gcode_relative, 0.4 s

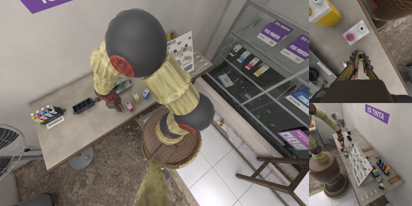R 387 103 889, 0 0 -100, -73 68 0, 10. Base. Camera 7 132 1653, 28 -28 -92, -73 -69 -1

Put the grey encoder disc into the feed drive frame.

G91 G1 X15.9 Y-17.3 Z92.6 A-0.1 B-0.1 C-1.4 S0.5
